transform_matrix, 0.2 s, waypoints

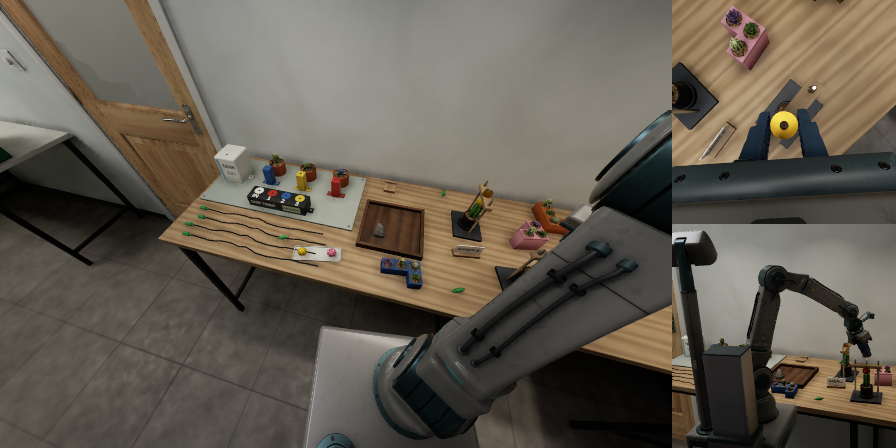R 390 -396 220, 28 -31 -91, -74 -67 0, 27. Base. Camera 0 158 682, 64 8 -77, 12 -99 0
matrix: 0.608 -0.744 0.278 0.390 -0.678 -0.668 -0.306 -0.396 0.414 -0.002 -0.910 0.220; gripper: 0.027
base: 0.000 0.000 0.000

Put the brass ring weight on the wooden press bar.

matrix: 0.607 -0.744 0.279 0.390 -0.676 -0.669 -0.310 -0.399 0.417 -0.001 -0.909 0.210; gripper: 0.022
